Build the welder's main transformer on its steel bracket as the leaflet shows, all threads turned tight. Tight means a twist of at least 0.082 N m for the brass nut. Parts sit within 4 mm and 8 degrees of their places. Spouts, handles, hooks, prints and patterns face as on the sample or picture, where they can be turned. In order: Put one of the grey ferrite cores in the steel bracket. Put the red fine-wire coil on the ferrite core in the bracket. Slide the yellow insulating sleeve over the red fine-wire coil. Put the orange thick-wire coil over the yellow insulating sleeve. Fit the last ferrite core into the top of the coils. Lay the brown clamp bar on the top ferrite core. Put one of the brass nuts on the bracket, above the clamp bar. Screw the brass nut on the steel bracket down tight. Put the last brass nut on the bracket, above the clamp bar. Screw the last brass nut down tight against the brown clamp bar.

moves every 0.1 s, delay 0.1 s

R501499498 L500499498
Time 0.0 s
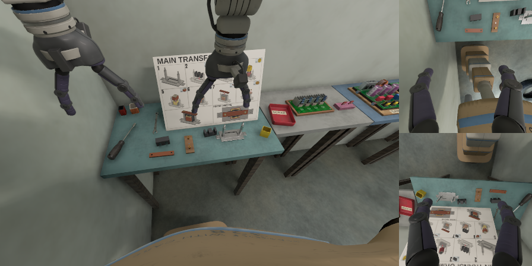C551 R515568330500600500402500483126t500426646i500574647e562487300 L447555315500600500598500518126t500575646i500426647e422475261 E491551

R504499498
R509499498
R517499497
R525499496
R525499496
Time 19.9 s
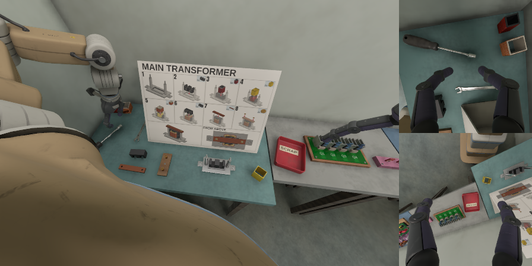C555 R586566287500600500416500554126t500426646i500574647e600486233 L406624358466594507523501597049t500533646i500468646e395530327 E534555

L470505546503502505500
L475505549503502505500
Re498500502 L480505546503502505500e525507519
L486504539503502504500e526510516
L491503528e520509512
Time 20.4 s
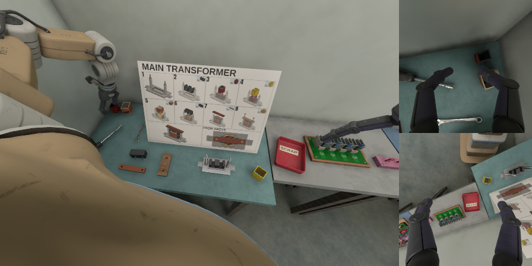C555 R586567287500600500416500554126t500426646i500574647e600486233 L391627380458590510525501597049t500533646i500468646e402534332 E534555

L496500518502501502500e516507508
L498499510
hold
hold
L501498499501500500500
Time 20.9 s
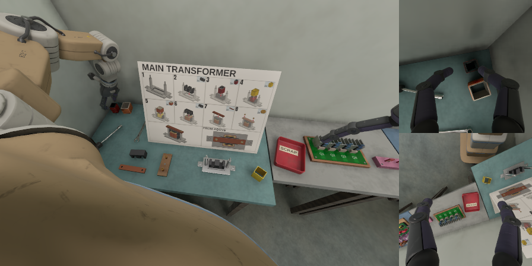C555 R586567287500600500416500554126t500426646i500574647e601486233 L389629387456589511526501597049t500533646i500468646e408537336 E534555

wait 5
L501498497
hold
hold
hold
L498501503500502500500
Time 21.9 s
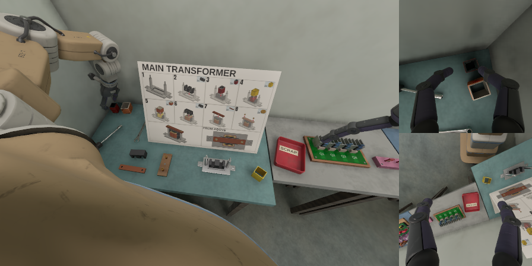C555 R586567287500600500416500554126t500426646i500574647e601486233 L389629387456589512526500597049t500533646i500468646e407537336 E534555

L497507507500505500500
L497514508500505500500
L498518505501504500500e508518504
L499517502
L499511499
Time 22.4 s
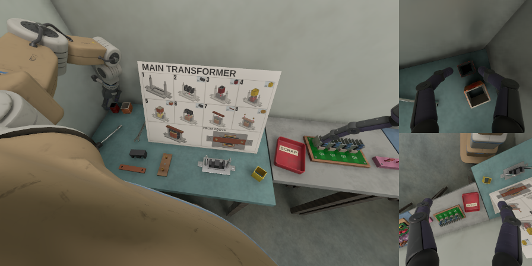C555 R586567287500600500416500554126t500426646i500574647e600486233 L388634391457589514532500595049t500533646i500468646e410541337 E534555

hold
hold
L501498498
Lt500496500i500504500
hold
Lt500496500i500504500
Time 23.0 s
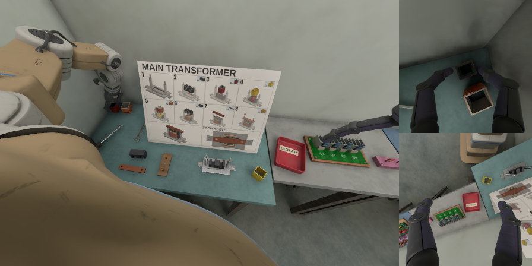C555 R586567287500600500416500554126t500426646i500574647e600486233 L387638391457589515532500595048t500533646i500468646e411544337 E534555

Lt500496500i500504500
Lt500496500i500504500
Lt500496500i500504500
Lt500496500i500504500
Lt500499500i500501500
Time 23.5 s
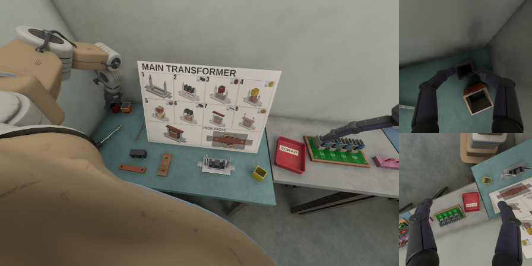C555 R586567287500600500416500554126t500426646i500574647e600486233 L388638391457589515532500595036t500527646i500474646e411544337 E534555

Lt500495499i500509498
Lt500489496i500518494
Lt500485495i500523492
hold
Lt500485495i500522492
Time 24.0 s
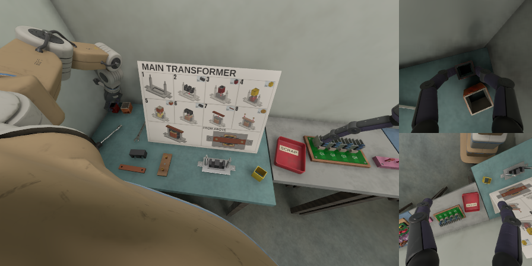C555 R586567287500600500416500554126t500426646i500574647e600486233 L387638391457589515532500595032t500524645i500476646e411544337 E534555

hold
hold
L500493498
L500487498
L501480495
L502474491
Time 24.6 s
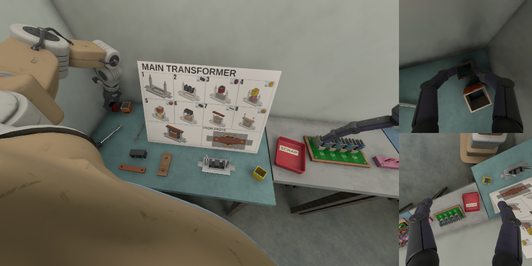C555 R586567287500600500416500554126t500426646i500574647e600486233 L387635391457589515532500595031t500524645i500476646e410542336 E534555

L504470483
L507469475
L513476463500501500500
L519485454
Re498501503 L522492454e488495491
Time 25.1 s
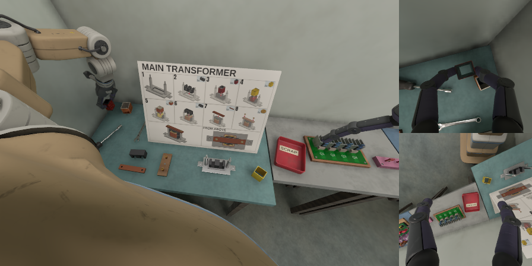C555 R586567287500600500416500554126t500426646i500574647e601486233 L392622379458589516533499594031t500524645i500476646e398536329 E534555

Re498501504 L524494459e499488499
Re499501502 L527495461499500500500e508481506
L534495460e518478513
L540495459e527478519
L543495461498500500500e539481524
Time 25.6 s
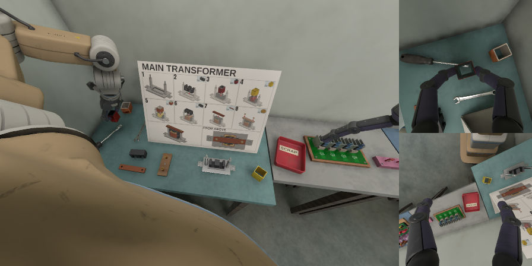C555 R586567287500600500416500554126t500426646i500574647e601486233 L407620359458589517534498594031t500524645i500476646e397529328 E534555

L545496462e546484525
L548496462
L549496463e562487523
L551495465499500500500e573485518
L551495469e575488510
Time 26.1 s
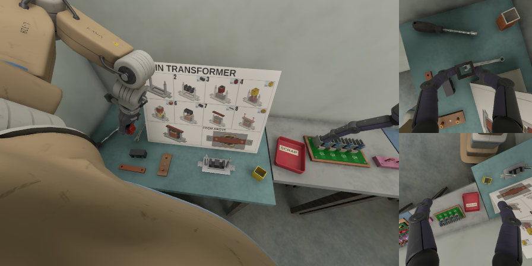C555 R585567287500600500416500554126t500426646i500574647e600486233 L431618342458589517535499594031t500524645i500476646e421521341 E534555

L554494473e572489503
L555493478498500500500e567486494
L556492483e559487489
L558491487e553490486
L557490490e546489483
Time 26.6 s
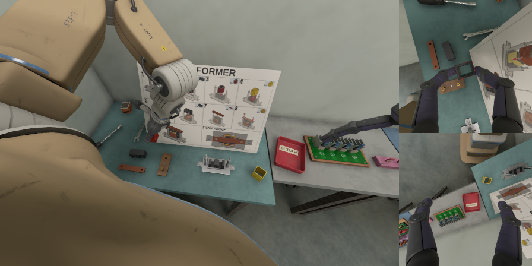C555 R585567287500600500416500554126t500426646i500574647e600486233 L458615332457589517536500593031t500524645i500476646e457514341 E534555

L557490491500501499500e547488477
L557490492e543491476
L551491493e536496478
L543492494
L532493496
